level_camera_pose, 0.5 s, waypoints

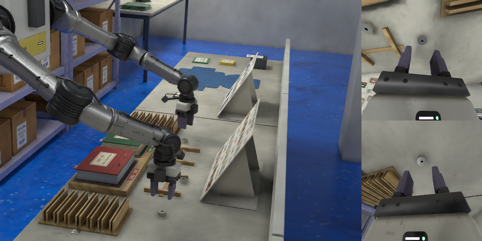R -10 778 1529, 0 100 0, 95 0 -31, 45. L 66 774 2173, 0 100 0, 51 0 86, 45. Base. Camera 862, 2 33 94, 100 -6 0
R498695632500600500595500469045 L517694793500600500551500586045 B500500500

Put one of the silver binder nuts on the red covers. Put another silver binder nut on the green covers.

R498712633 L517712793500600500551500586045
